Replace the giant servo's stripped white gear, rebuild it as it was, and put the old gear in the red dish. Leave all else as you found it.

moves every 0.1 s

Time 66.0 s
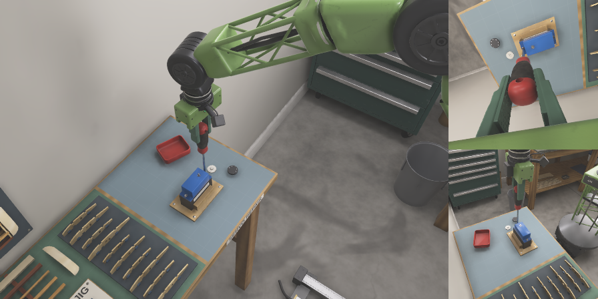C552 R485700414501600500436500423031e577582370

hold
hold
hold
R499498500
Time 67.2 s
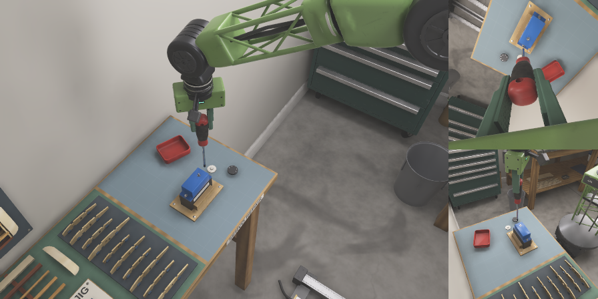C552 R486693414500600500400500490031e579579369

R500491498500540500500
R499492497500540500500
R498494496500540500500
R497496494500540500500
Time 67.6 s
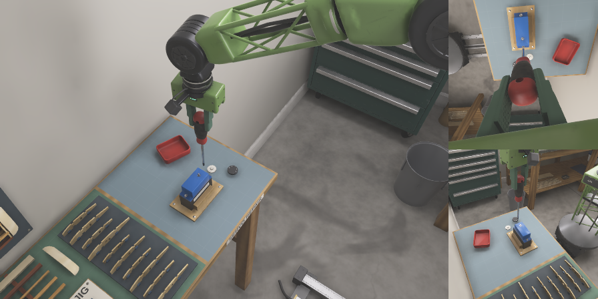C552 R485690413500600500413500549031e580578368

R495499492500539500500
R495500492500538500500
R495500492500538500500
R495499492500539501500
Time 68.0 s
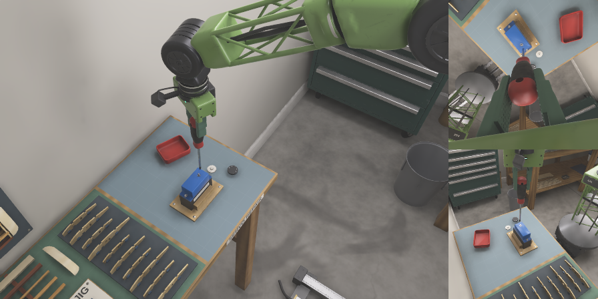C552 R483690409500600500454500589031e579578366

R494500492500539500500
R495500492500538500500
R494500491500538500500
R495499491500539500500
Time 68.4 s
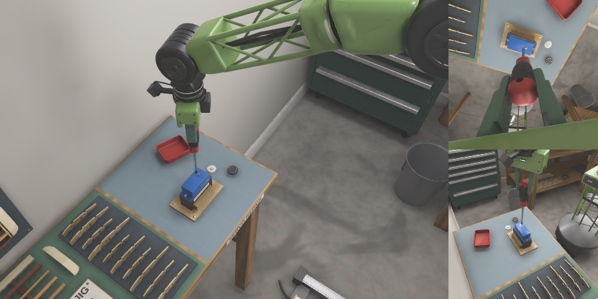C552 R481690405500600500511500599031e578579364

R495500492500539500500
R494501492500538500500
R494500492500538500500
R494500492500538500500
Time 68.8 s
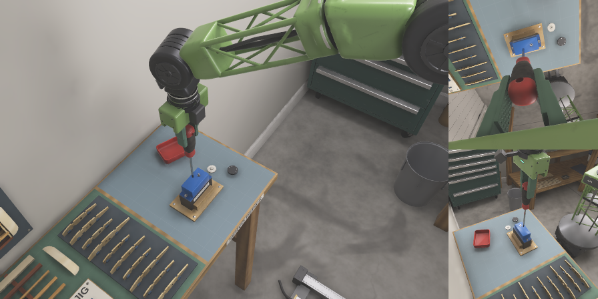C552 R479690402500600500558500581031e577579363

R494500492500538500500
R494500492500539500500
R494500492500539500500
R494500492500538501500
